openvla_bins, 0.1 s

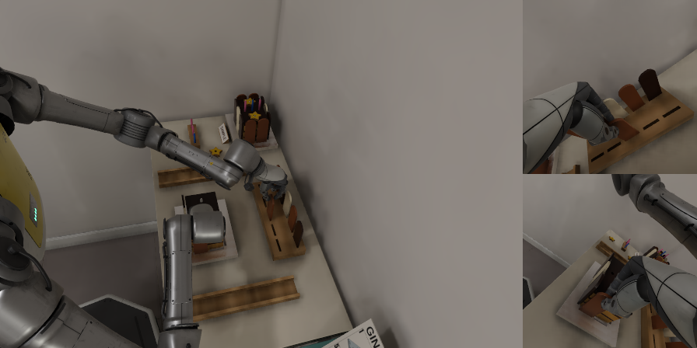R -186 176 1109, -8 63 77, -25 -76 60, 0, tips 17 40 134, 18 60 135, 7 49 68, -11 46 60. L 35 75 1218, -8 65 75, -96 14 -22, 2, tips 16 -37 134, 17 -65 135, 7 -47 80, -11 -43 71. Base. Camera 1105, 8 -65 -75

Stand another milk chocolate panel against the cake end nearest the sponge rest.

128 128 128 128 128 128 0 128 127 128 128 130 128 128 128 128 128 128 128 128 128 128 128 128 128 0 127 135 131 127 122 130 128 128 130 128 129 130 128 128 128
